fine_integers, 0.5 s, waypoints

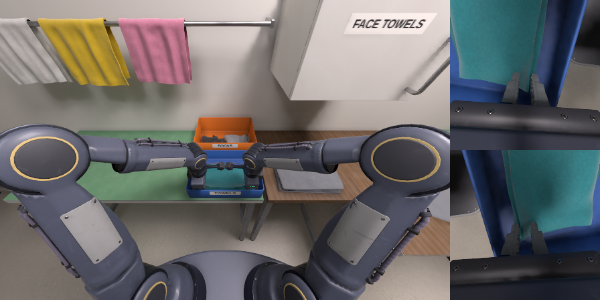R 417 -101 46, 16 0 -99, 99 -1 16, 17. L 417 101 46, 16 0 -99, -99 0 -16, 17. Base. Head 0 45. Camera 54 0 623, 71 0 -71, 0 -100 0
41666,-10079,4615,21441,21301,1665,1657,41732,10119,4557,-21366,21426,-1660,1687,0,0,0,13,7863

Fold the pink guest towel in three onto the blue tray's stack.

42915,-10124,9884,21265,21310,2780,2357,42982,10253,9842,-21218,21385,-2774,2387,-10,-21,0,18,7863
